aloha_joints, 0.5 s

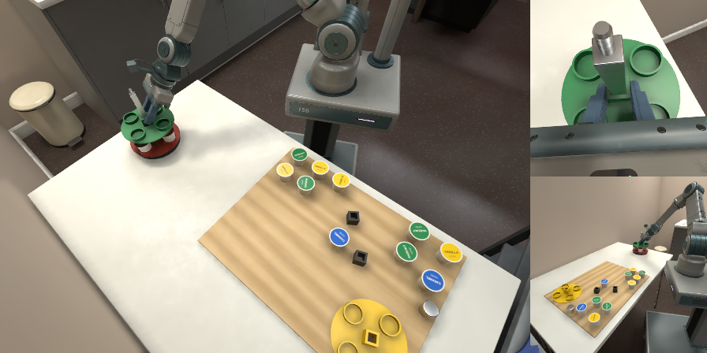R joints 96 43 37 113 40 -9 -71, 345 -530 113, 45 -46 -76, -71 -70 0, 27. Torso joints 484. Base. Camera 862 5 743, -52 -16 -84, -26 97 -3
[1.675, 0.749, 0.654, 1.978, 0.701, -0.159, -1.242, 0.25, 0.484, 0.000, 0.000, 0.000]

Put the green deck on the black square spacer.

[1.680, 0.762, 0.659, 1.977, 0.690, -0.168, -1.241, 0.40, 0.484, 0.000, 0.000, 0.000]
